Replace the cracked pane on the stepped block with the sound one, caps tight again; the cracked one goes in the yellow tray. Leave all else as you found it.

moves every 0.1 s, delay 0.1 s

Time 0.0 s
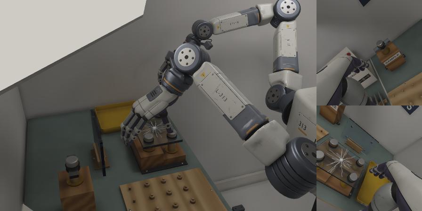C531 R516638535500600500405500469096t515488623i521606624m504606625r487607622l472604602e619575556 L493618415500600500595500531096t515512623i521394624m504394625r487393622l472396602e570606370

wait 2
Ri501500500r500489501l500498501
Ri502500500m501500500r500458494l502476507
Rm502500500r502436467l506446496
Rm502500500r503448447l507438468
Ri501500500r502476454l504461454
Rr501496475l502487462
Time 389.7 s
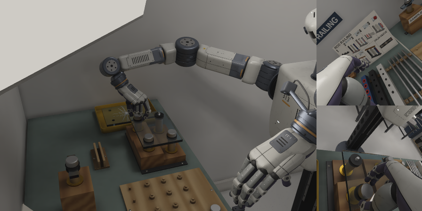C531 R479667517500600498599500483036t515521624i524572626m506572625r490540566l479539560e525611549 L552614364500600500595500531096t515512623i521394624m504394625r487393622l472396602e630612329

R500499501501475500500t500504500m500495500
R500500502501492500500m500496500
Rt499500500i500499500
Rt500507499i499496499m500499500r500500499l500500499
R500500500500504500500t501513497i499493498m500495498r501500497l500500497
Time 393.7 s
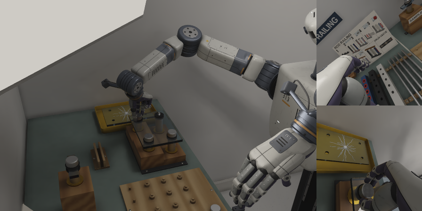C531 R478668517500600500507500600039t515520624i524574626m506573625r490542557l478541552e530600554 L552614364500600500595500531096t515512623i521394624m504394625r487393622l472396602e630612329

R500499500500437500500r500499506l500499504
R501501500500437500500
R501500500500438500500r500500504l500500502
R500500500500437500500
R500499500499438500500r500500502
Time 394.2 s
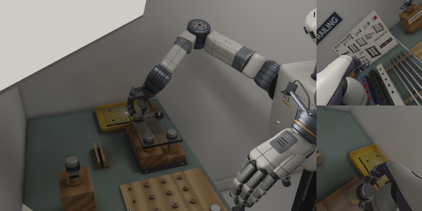C531 R479667517501600500412500547043t515518624i524576626m506576625r490540565l478540557e543603576 L552614364500600500595500531096t515512623i521394624m504394625r487393622l472396602e630613329

R500500501499440501500l501500501
R500500501499445501500r500500501l501500501
R499500501499449501500
R499500501499453500500l500499501e514510512
R499501501499455500500
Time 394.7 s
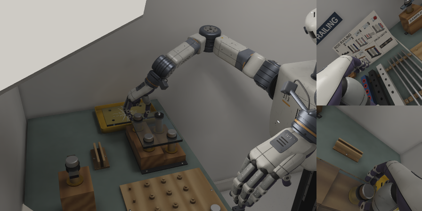C531 R479667517500600500406500466043t515518624i524576626m506576625r490540566l479540559e556613589 L552614364500600500595500531096t515512623i521394624m504394625r487393622l472396602e630612329

R499500501500456500500
R499501501500456500500
R499500500500456500500
R499500500500453500500
R499500500500448500500
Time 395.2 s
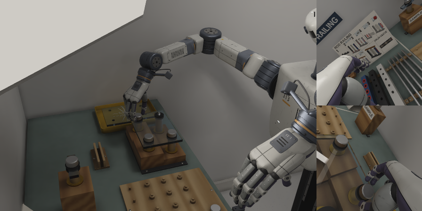C531 R479668518500600500452500412043t515518624i524576626m506576625r490540566l478539559e552615587 L552614364500600500595500531096t515512623i521394624m504394625r487393622l472396602e630612329

R500500500500444500500
R500500499500440500500e462497462
R500500499500438500500
R500499499500437500500
R500500500500436500500e462500446
